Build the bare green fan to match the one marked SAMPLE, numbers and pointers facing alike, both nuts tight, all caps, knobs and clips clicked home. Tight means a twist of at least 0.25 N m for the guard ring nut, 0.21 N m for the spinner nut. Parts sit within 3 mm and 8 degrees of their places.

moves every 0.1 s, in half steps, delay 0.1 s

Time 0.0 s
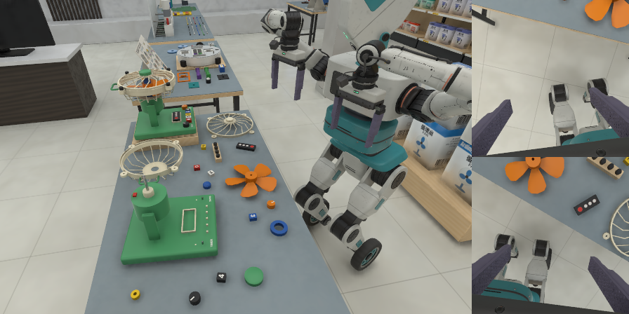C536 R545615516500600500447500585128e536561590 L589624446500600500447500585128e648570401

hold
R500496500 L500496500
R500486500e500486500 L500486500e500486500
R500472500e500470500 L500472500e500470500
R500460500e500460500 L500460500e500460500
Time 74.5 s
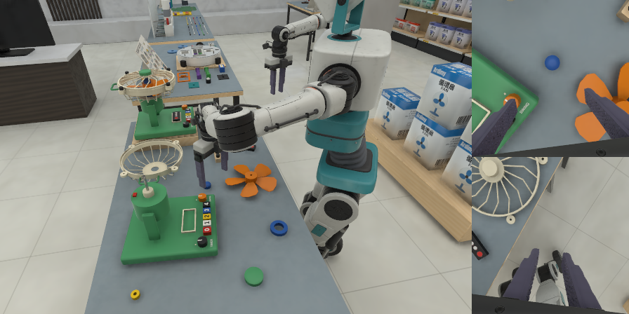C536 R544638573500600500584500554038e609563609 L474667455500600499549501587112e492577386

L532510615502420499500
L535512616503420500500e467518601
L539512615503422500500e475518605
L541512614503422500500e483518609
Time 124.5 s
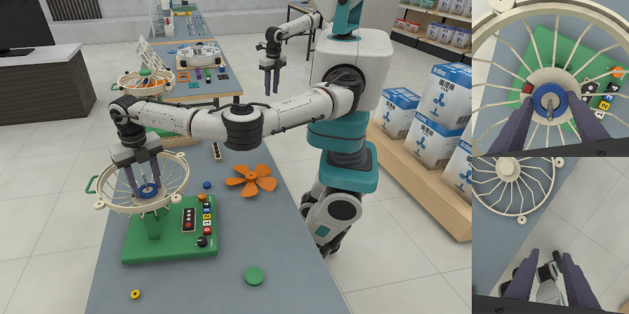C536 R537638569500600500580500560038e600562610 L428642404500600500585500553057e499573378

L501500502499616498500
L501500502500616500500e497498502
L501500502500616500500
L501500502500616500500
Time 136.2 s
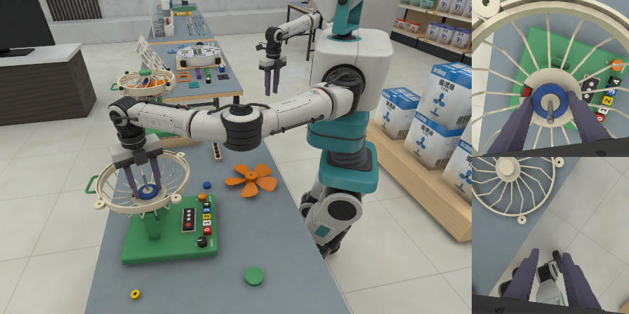C536 R537638569500600500580500560038e600562610 L428643404500600500594500534057e499574379

L500498500500612500500
L500498500500612500500
Re500502500 L500498500500612500500e500496497
L500498500500612500500
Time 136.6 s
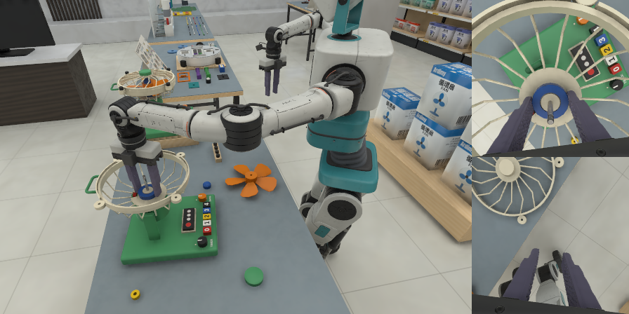C536 R537638569500600500580500560038e600562610 L428643404500600500588500452057e499574379

L500498500500612500500
L500498500500604500500
L500496500500566500500
hold
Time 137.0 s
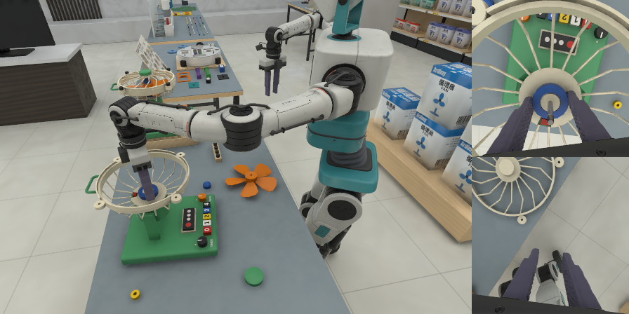C536 R537638569500600500580500560038e600562610 L428643404500600500539500408057e499574379

hold
hold
L500496500500502500511
hold
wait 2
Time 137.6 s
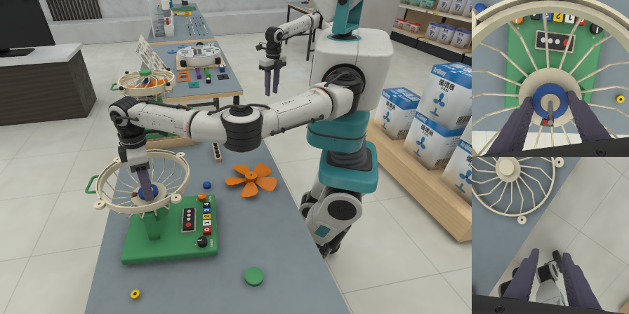C536 R537638569500600500580500560038e600562610 L428643404500600500535500406068e499574379

L503500500500502500500
hold
L500490500
L500470500e501482502
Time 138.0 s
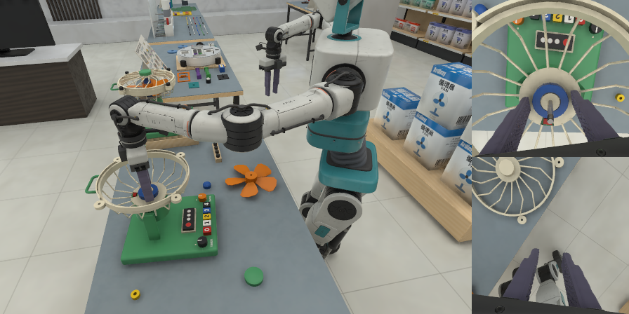C536 R537638569500600500580500560038e600562610 L428642404500600500535500406068e499574378

L500452500500494500500
L500442500500480503500
L498438501501464504476
L499434498502446506500
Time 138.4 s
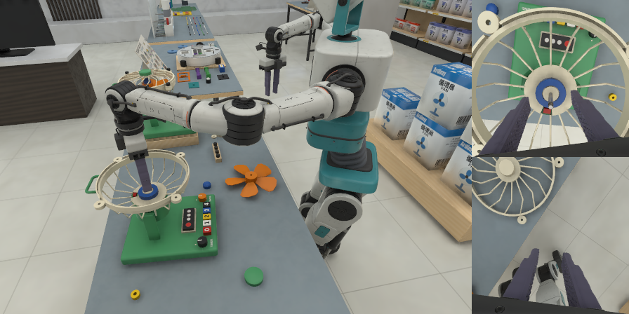C536 R537638569500600500580500560038e600563610 L428631404498600500544501410068e499570378

L496432488503436508500
L497440472503434508500
L497458455503432508500
L495480439504432509500e525490470
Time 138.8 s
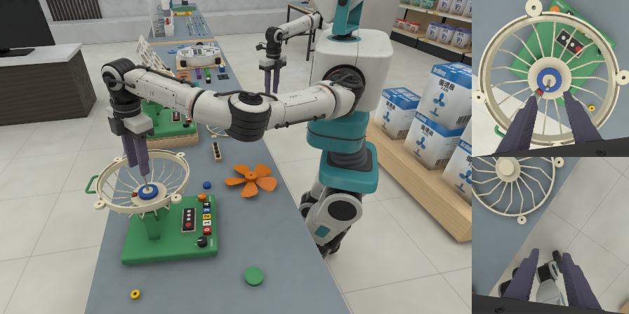C536 R537638569500600500580500560038e600563610 L427617398492600500584507446044e502566374

L494494428507432510500
L494500428509432509500
L494502428509434509500
L494502428509434509500
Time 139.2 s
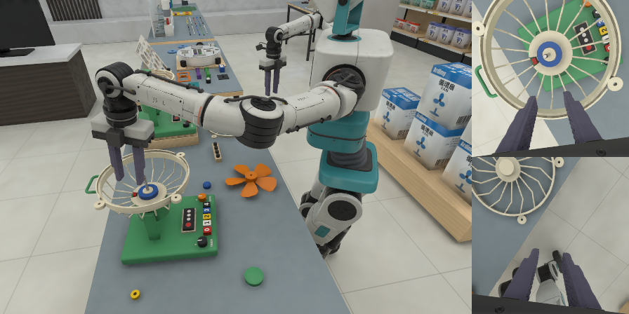C536 R537638569500600500580500560038e600562610 L426616383485599500599515496044e508566367

L496502426511434509500
L494502428511434509500
L494506428511434509500
L494512430514434509500
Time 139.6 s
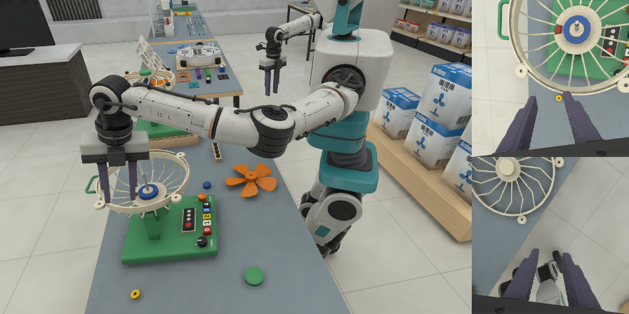C536 R537638569500600500580500560038e600562610 L425617369479598499590519540044e511568364

L496526436515434511500
L495544449515434511500
L496558461517434510500e523512481
L496564468519436509500
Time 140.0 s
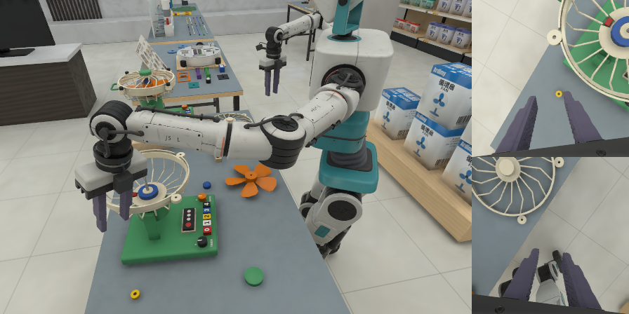C536 R537638569500600500580500560038e600562610 L424626355472596499552516584044e517571358

L497562472520436510500
L497564475521436509500
L497558480519446509500
L497550482515460507500
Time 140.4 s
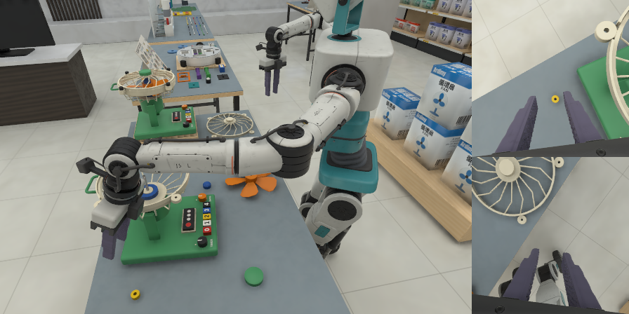C536 R537638569500600500580500560038e600562610 L423640349466594498507504600044e521575356

L499556488509474506500
L499580496
L500598500
L500602500
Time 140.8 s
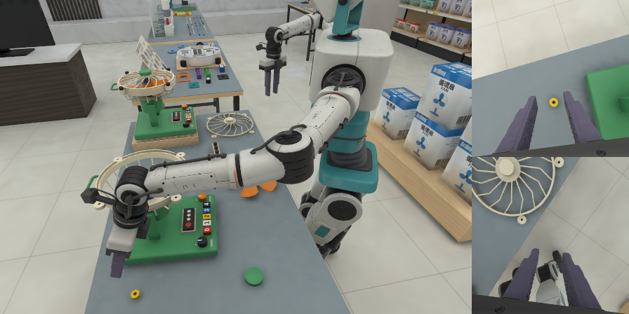C536 R537638569500600500580500560038e600562610 L423657348464593498496500600044e520579356

L500600500
L501600502
L500578500500500500500e477526522
L500536500e487508512
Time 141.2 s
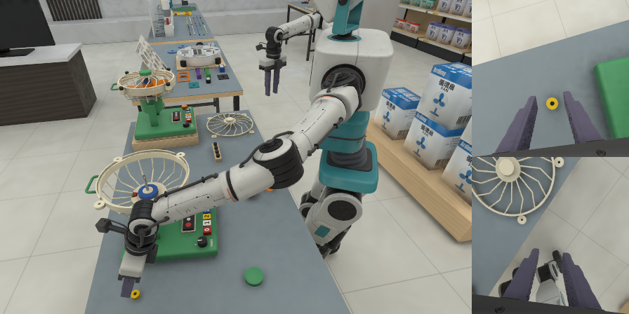C536 R537638569500600500580500560038e600562610 L423677348464593498496500600044e515585361

hold
hold
hold
L502522499
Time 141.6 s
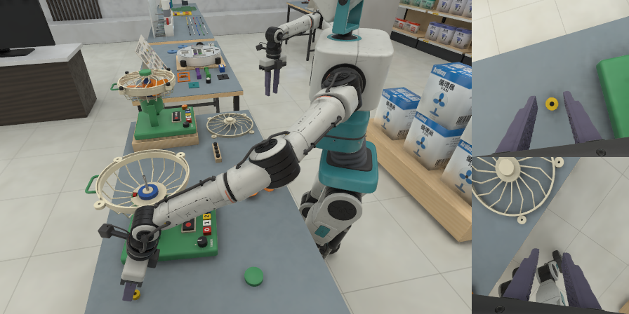C536 R537638569500600500580500560038e600562610 L423678348464593498496500600044e515585361

L503542500
L501544502
L498532501
L500516500
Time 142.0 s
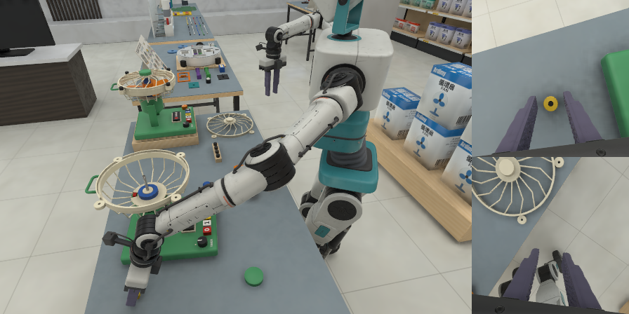C536 R537638569500600500580500560038e600562610 L423686348464593498496500600044e513590364

L500506500
hold
L500504500500500500460
L500504500500500500460
L500504500499500498460
hold
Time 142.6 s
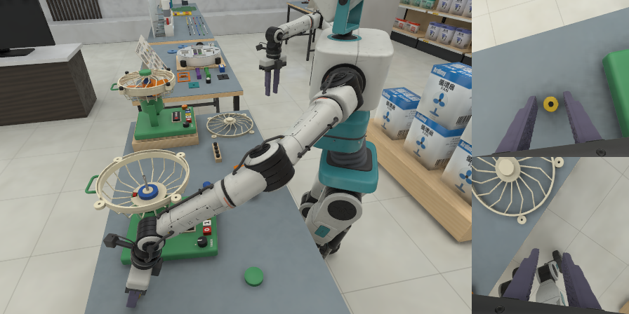C536 R537638569500600500580500560038e600562610 L423686348464593498496500600044e513590364

hold
L500504497500500500471
hold
hold
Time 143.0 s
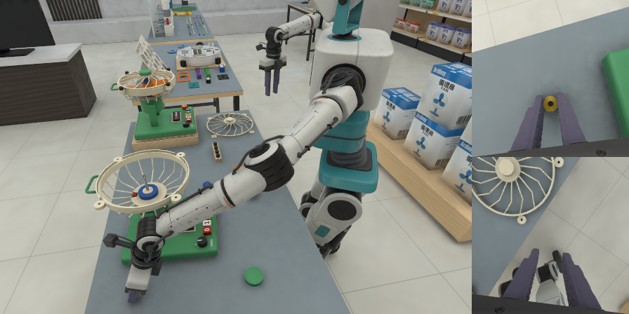C536 R537638569500600500580500560038e600562610 L423686348464593499496500600021e513590364

hold
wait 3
L499464498
L499424498
L502404499
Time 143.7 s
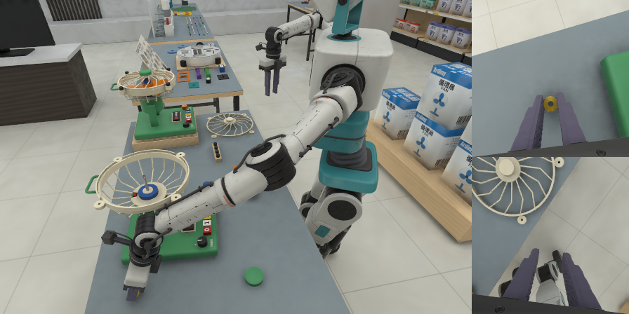C536 R537638569500600500580500560038e599562610 L423679348464593498496500600021e515586361

L503406500
L501408502
L498408501
L500406500
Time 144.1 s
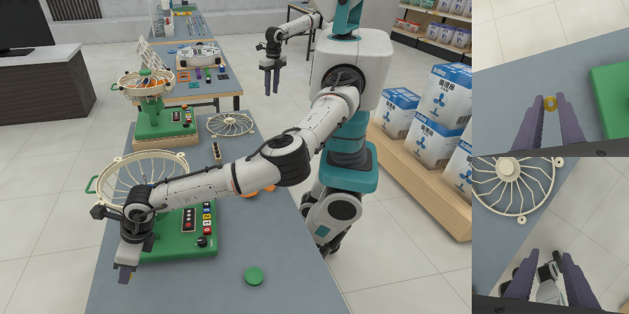C536 R537638569500600500580500560038e600562610 L423658348464593498496500600021e520579356

L500406503
L501404514
L502402530
L502398543500498500500e501478502
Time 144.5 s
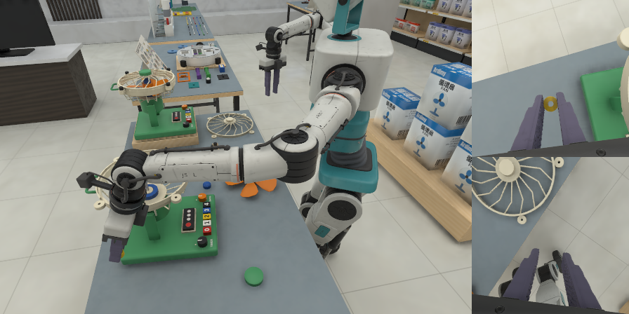C536 R537638569500600500580500560038e600562610 L423636351464593498496500600021e523575354

Re500504500 L503398555500496500500e494476505
L504414574
L507436591502498499500
L508462606502496499500
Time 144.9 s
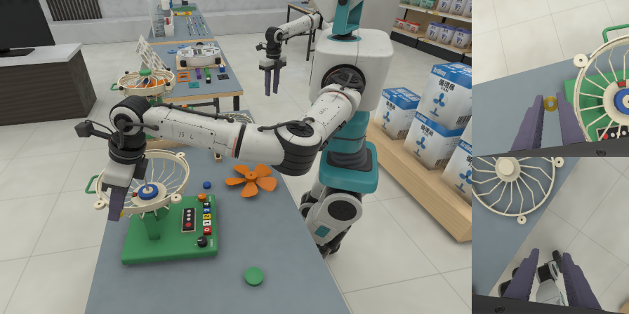C536 R537638569500600500580500560038e600563610 L424619364463593498494500600021e522571355

L508482616
L508492620499498498500
L507498619500498500500
L508510606502498499500e472488526
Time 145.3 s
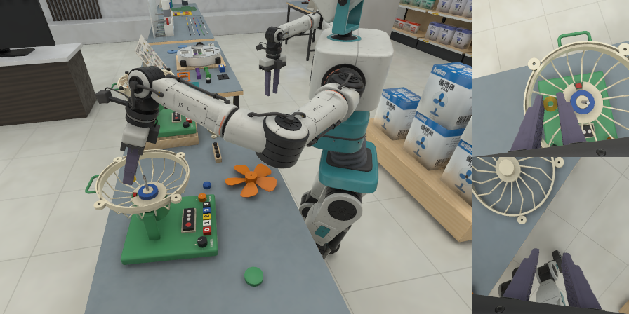C536 R537638569500600500580500560038e600563610 L426614389464593496491501600021e517570359

L507522584e477490522
L504526546e488500511
L502530513e497510500
L500518500e502510496
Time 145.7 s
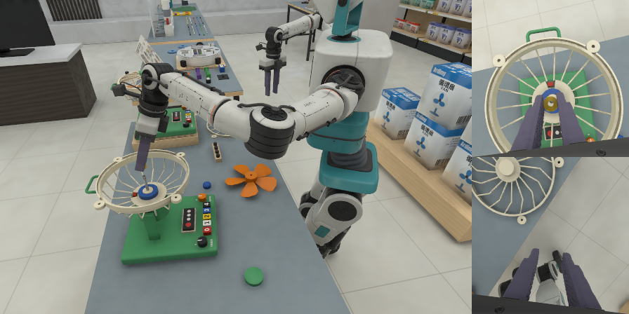C536 R537638569500600500580500560038e600562610 L427620404464593496490500600021e512569363

L499508498e503500498
hold
hold
L502506499
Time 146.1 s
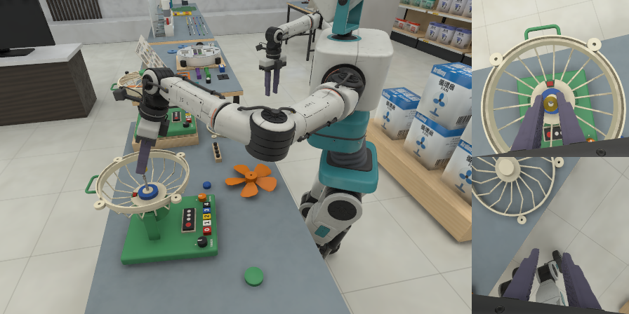C536 R537638569500600500580500560038e600562610 L427621404464593497490500600021e512569363

L502516499
L500522500
L500524500
L502516499
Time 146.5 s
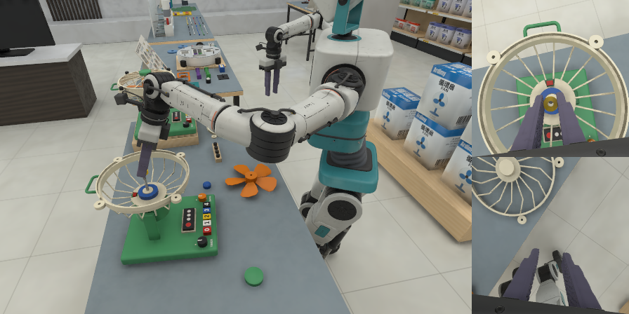C536 R537638569500600500580500560038e600562610 L427624404464593496490500600021e512570363

L500506500501500502500
L500502500
hold
L500506500
L500524500
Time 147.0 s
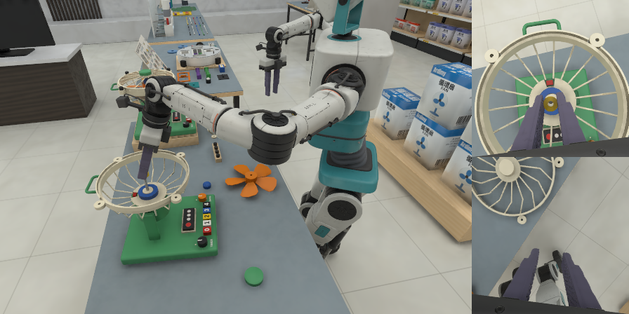C536 R537638569500600500580500560038e600562610 L427625404464593497490500600021e513571362

L500544500
L502566499
L502586499
L498588497
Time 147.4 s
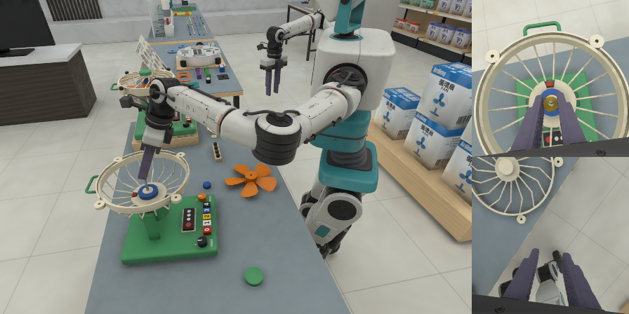C536 R538638569499600500580501560038e600562610 L428626404460592497490499599021e514572361

L498558497500500493500
L500548497
hold
hold
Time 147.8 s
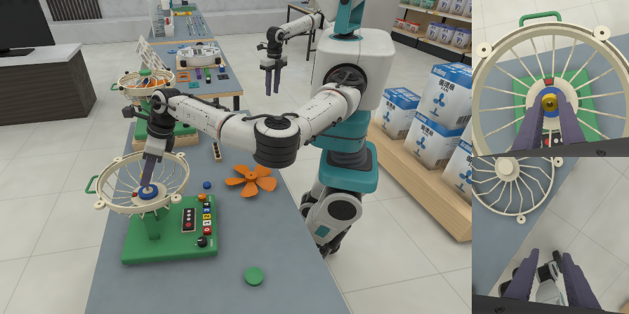C536 R538638569500600500580501560038e600562610 L427632404461592497490499599021e513573361

L500536500
L500522500
L500510500
L500498500
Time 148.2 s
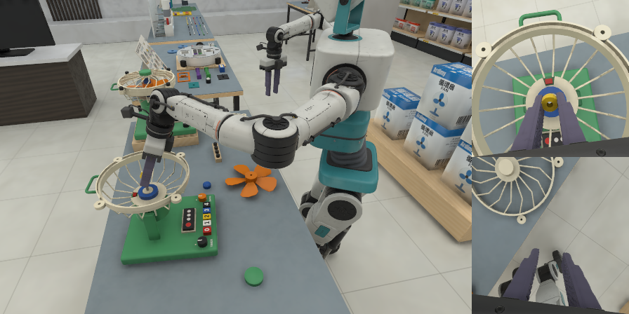C536 R537638569500600500580500560038e600563610 L428633404463593497490499599021e513573362

L499490498
L497482500
L497474500
L497478500500500500500
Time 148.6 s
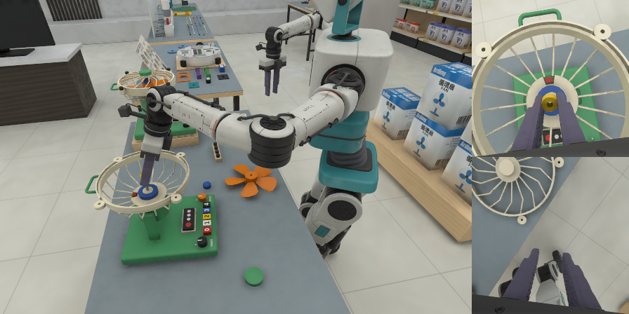C536 R537638569500600500580500560038e600563610 L428631404465593497490500600021e512573362

L502488499501500487500
L504496499502500476500
L504498502503500470500
L505500504502500469500e463482544
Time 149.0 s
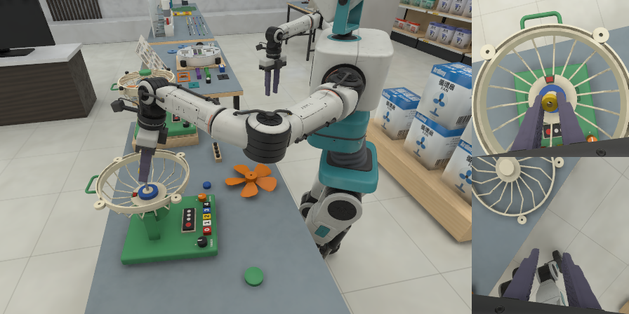C536 R537638569500600500580500560038e600562610 L428628404476597498490500600021e507571367

L505498504502500472500
L506496501502500472500
L506498501503500470500
L504500499503500473500
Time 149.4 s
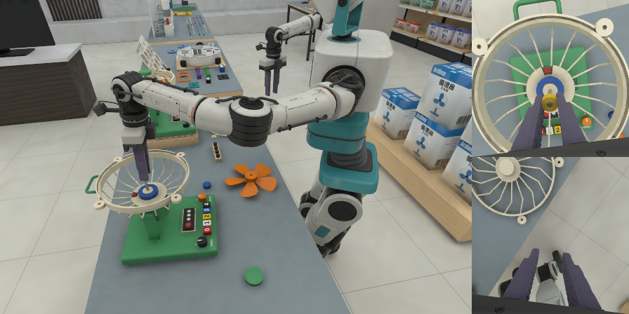C536 R537638569500600500580500560038e600563610 L429627404496600500490500600021e501568376

L503500500500500483500
hold
hold
hold
